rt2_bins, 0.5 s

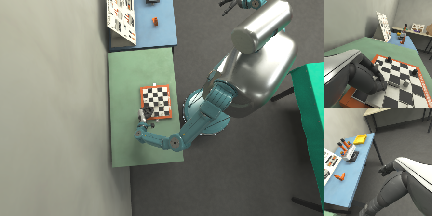R 319 -371 247, 51 63 -59, 54 -77 -35, 96, tips 15 -12 123, 21 106 124, 4 106 125. L 345 389 46, -14 -77 -62, -98 21 -4, 3, tips 15 -33 124, 16 -57 126, 6 -44 66. Base. Camera 97 578 1399, 14 -17 -98, -82 -58 -1

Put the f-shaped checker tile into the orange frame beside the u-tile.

0 128 128 128 128 128 128 0 128 128 128 128 128 128 128 128 128 128 127 120 128 128 128 254 128 128 128 128 128 128 128 128 128 128 128 128
